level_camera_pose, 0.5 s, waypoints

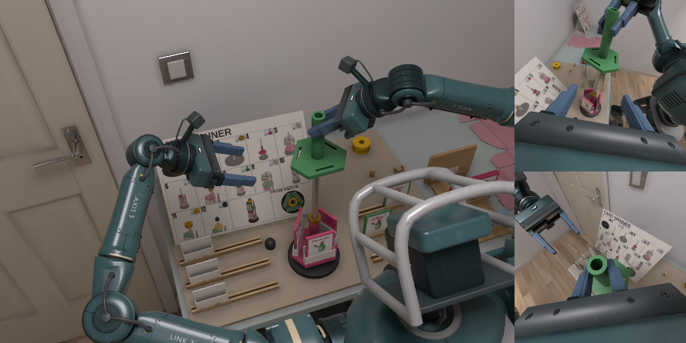R 79 718 801, -73 64 25, 32 0 95, 27. L -76 771 748, 84 48 26, 29 1 -96, 80. Base. Camera 1202, -4 73 69, 100 6 0
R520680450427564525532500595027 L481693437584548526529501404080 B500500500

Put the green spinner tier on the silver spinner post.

R519710450427564525532500595000
